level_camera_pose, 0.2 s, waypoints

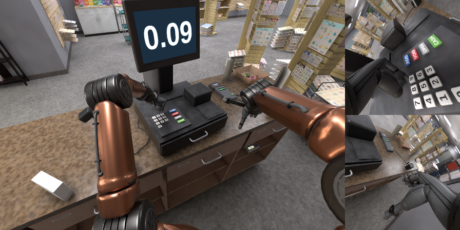R 299 429 435, 0 100 0, 65 0 76, 81, tips 13 -10 103, 18 89 104, 3 90 105, -11 90 102. L -64 574 658, -1 100 0, -65 0 -76, 0, tips 17 -37 68, 14 -40 105, 6 -36 63, -9 -34 56. Camera 749, 0 68 74, 100 0 0
R575607359500600500565500576081t500500500i500500500m500500500r500500500 L484644414499600500435500424000t500500500i500500500m500500500r500500500

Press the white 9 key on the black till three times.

L484646415500600500435500424000t501499500
